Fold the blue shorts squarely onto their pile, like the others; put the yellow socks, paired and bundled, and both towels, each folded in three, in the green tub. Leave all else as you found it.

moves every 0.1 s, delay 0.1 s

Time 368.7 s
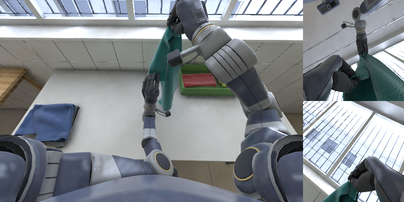C558 R518545349472556578481417552000t512546622i521548625m502551627r487547621l473549609e598588294 L509598342519452585510587547000t514465625i521452625m502452626r487453622l473451609e505608248 E500558

hold
hold
hold
hold
hold
Le498503499
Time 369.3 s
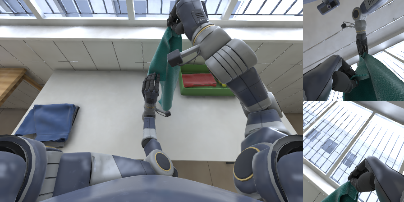C558 R518545349472556578481417552000t512546622i521548625m502551627r487547621l473549609e598588294 L509598342519452585510587547000t514465625i521452625m502452626r487453622l473451609e505608248 E500558

Le492510494
Le486515491
Le483516492
L498499499e485514492
L495497499497501500500e493507490
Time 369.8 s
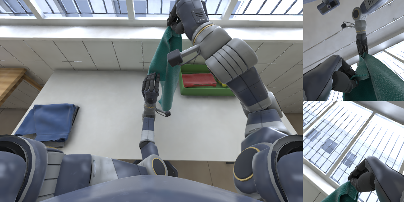C558 R518545349472556578481417552000t512546622i521548625m502551627r487547621l473549609e598588294 L509598342519452585510587547000t514465625i521452625m502452626r487453622l473451609e499613245 E500558

L490494498494502501500e500501486
R500499499 L485491497491504502500e500499481
L480488497489505503500e496501477
R499499499 L478486497488505503500e494502477
R499500500 L478486498488505503500e492504480
